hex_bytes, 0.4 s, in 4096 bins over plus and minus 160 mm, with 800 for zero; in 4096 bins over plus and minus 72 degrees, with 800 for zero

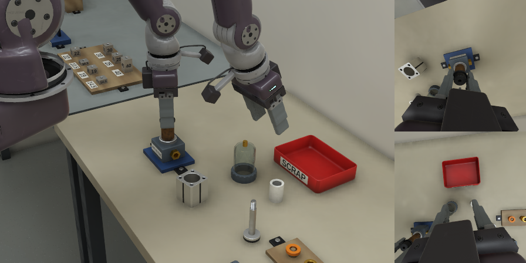R 137 578 1018, 32 92 23, 58 0 -81, 56. L -66 634 1125, 1 100 1, -7 -1 100, 32. Base. Camera 1587, 0 51 86, 100 0 0

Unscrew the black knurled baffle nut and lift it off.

8008008008008008006848037FE80B8058017FC822800800800
